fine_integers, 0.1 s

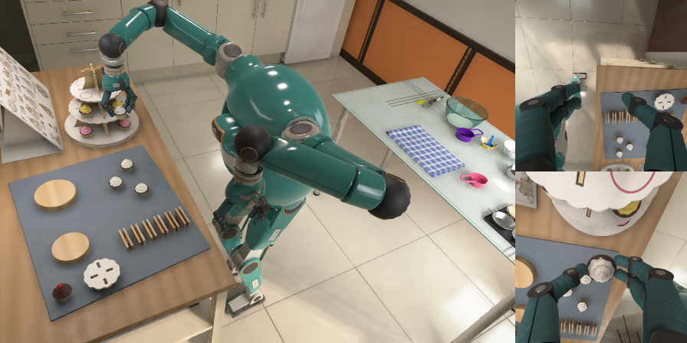R 426 -283 172, 1 0 -100, -94 -33 -1, 38, tips 0 -29 145, 12 26 146, -12 27 146. L 294 381 283, 0 1 -100, 100 1 0, 60, tips 0 39 145, 12 -38 147, -12 -38 146. Base. Camera 599 854 981, -41 -60 -69, -88 46 13
42571,-28285,17201,-25538,18177,-136,3784,0,-2850,14548,1151,2612,14614,-1152,2675,14629,29405,38103,28347,-22077,-22293,-142,5954,0,3874,14534,1152,-3817,14686,-1151,-3764,14631,0,0,0

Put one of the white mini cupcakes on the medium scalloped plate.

42140,-32030,20691,-26780,16442,-89,3424,0,-2659,14516,1151,2474,14590,-1152,2476,14588,29416,38094,28356,-22072,-22288,-155,5951,0,3901,14537,1151,-3753,14618,-1151,-3798,14634,-19,-1,3
